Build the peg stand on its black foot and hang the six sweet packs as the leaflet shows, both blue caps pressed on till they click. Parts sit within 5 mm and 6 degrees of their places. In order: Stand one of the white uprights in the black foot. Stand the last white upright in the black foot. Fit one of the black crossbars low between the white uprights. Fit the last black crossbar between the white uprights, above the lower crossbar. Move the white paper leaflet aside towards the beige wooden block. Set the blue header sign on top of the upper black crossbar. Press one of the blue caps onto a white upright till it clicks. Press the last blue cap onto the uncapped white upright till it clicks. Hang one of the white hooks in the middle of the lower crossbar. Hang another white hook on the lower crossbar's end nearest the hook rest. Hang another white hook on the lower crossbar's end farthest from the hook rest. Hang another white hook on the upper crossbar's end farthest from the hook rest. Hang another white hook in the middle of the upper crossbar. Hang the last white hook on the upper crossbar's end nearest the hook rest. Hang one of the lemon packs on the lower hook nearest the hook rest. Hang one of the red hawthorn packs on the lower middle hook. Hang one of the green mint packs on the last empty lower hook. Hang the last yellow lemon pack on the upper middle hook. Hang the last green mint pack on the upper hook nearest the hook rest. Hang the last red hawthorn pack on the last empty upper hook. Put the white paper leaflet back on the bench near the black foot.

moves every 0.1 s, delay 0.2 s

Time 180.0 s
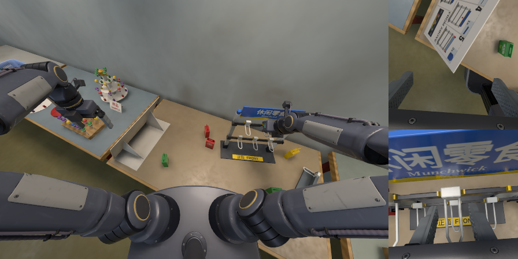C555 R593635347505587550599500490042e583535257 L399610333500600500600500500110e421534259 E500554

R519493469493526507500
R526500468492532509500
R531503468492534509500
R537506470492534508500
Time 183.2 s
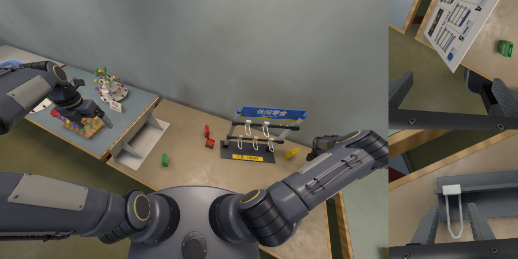C555 R679695312529591472430501428040e622583292 L399610333500600500600500500110e421534259 E500554

R501503498
hold
hold
R499499499500500500495
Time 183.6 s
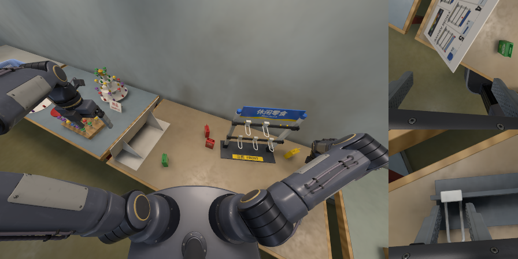C555 R680699311530591472430501428034e623588292 L399610333500600500600500500110e421534259 E500554

hold
R500499499500500500495
hold
R500499500500500500495
R499499500
R499499500500500500495
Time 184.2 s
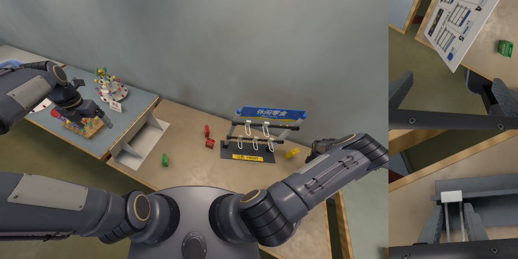C555 R681699311530591472430501428029e623588292 L399610333500600500600500500110e421534259 E500554

R499499499
R500499499500500500495
hold
R499499499500500500495
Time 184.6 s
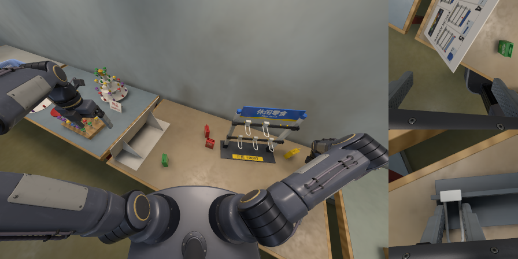C555 R680699311529591472430501428024e623588292 L399610333500600500600500500110e421534259 E500554

R499499499
R499499499500500500504
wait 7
R500495500
R499490500
R498481500500498500500
